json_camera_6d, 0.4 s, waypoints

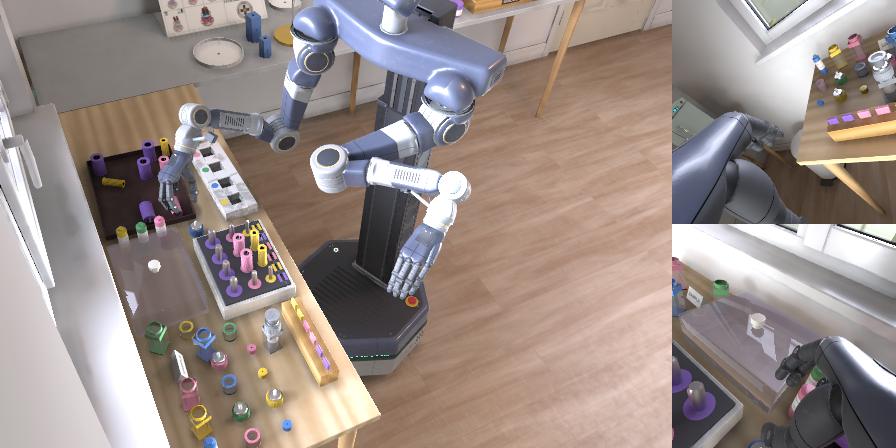R -413 -58 1774, 17 88 45, -69 43 -57, 47, tips 15 16 125, 24 78 126, 6 79 125, -10 40 66, -22 39 59. L 161 122 1527, -18 78 61, 53 -44 72, 96, tips 15 12 123, 21 -106 124, 4 -106 125, -13 -107 122, -28 -104 102. Base. Camera 1442, 7 -67 -74
{"right": {"position": [-0.413, -0.058, 1.774], "rotation": [0.699, 0.215, -0.682, -0.694, 0.433, -0.575], "gripper": 0.047, "thumb": [0.015, 0.016, 0.125], "index": [0.024, 0.078, 0.126], "middle": [0.006, 0.079, 0.125], "ring": [-0.010, 0.040, 0.066], "little": [-0.022, 0.039, 0.059]}, "left": {"position": [0.161, 0.122, 1.527], "rotation": [-0.829, -0.449, 0.334, 0.531, -0.444, 0.721], "gripper": 0.096, "thumb": [0.015, 0.012, 0.123], "index": [0.021, -0.106, 0.124], "middle": [0.004, -0.106, 0.125], "ring": [-0.013, -0.107, 0.122], "little": [-0.028, -0.104, 0.102]}, "base": [0.000, 0.000, 0.000]}

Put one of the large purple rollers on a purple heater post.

{"right": {"position": [-0.542, -0.090, 1.854], "rotation": [0.353, 0.040, -0.935, -0.906, 0.264, -0.331], "gripper": 0.048, "thumb": [0.015, 0.015, 0.125], "index": [0.024, 0.078, 0.126], "middle": [0.006, 0.079, 0.125], "ring": [-0.010, 0.040, 0.065], "little": [-0.021, 0.039, 0.058]}, "left": {"position": [0.161, 0.122, 1.527], "rotation": [-0.829, -0.448, 0.334, 0.531, -0.444, 0.721], "gripper": 0.096, "thumb": [0.015, 0.012, 0.123], "index": [0.021, -0.106, 0.124], "middle": [0.004, -0.106, 0.125], "ring": [-0.013, -0.107, 0.122], "little": [-0.028, -0.104, 0.102]}, "base": [0.000, 0.000, 0.000]}
